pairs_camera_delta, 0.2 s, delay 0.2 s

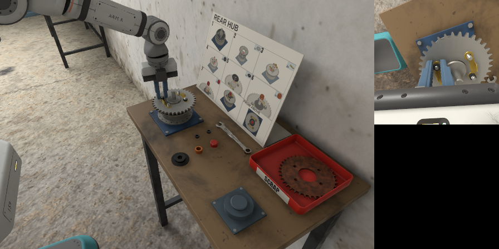R -87 -103 912, 4 76 65, 96 -20 18, 14. Base. Camera 605, -4 -76 -65

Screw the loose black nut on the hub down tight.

position x=+4 y=+1 z=+0 rotation rx=+1.8 ry=+43.1 rz=+36.5 grip=-5 | base forward=+0 left=+0 turn_left=+0.0
